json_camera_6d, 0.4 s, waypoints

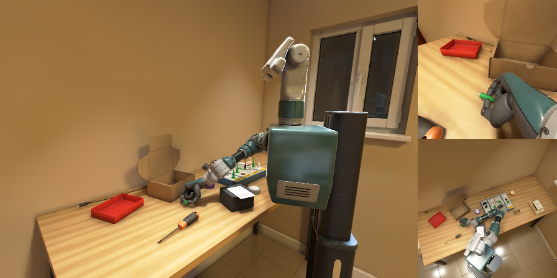R -101 298 923, -30 90 -32, -85 -10 52, 0, tips 18 37 105, 19 59 107, 7 44 64, -10 41 57, -22 41 52. Base. Camera 453, 2 -99 -16
{"arm": {"position": [-0.101, 0.298, 0.923], "rotation": [-0.431, -0.430, -0.793, -0.851, -0.099, 0.516], "gripper": 0.000, "thumb": [0.018, 0.037, 0.105], "index": [0.019, 0.059, 0.107], "middle": [0.007, 0.044, 0.064], "ring": [-0.010, 0.041, 0.057], "little": [-0.022, 0.041, 0.052]}, "base": [0.000, 0.000, 0.000]}

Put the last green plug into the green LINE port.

{"arm": {"position": [-0.100, 0.284, 0.920], "rotation": [-0.430, -0.431, -0.793, -0.851, -0.099, 0.516], "gripper": 0.000, "thumb": [0.018, 0.042, 0.102], "index": [0.019, 0.052, 0.103], "middle": [0.007, 0.044, 0.063], "ring": [-0.011, 0.044, 0.055], "little": [-0.021, 0.041, 0.051]}, "base": [0.000, 0.000, 0.000]}
